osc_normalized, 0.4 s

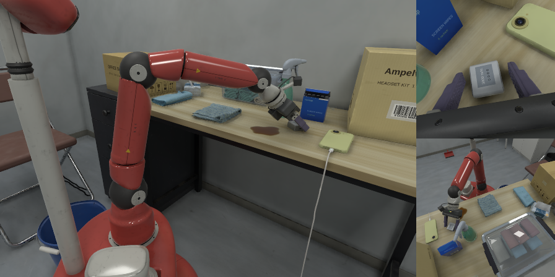R 120 -573 771, 8 -74 -67, -99 -10 0, 70. Camera -624 -144 1062, 90 -14 -41, -15 -99 2

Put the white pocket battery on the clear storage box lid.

[-0.003, 0.008, 0.000, 0.000, 0.000, 0.000, -0.27]
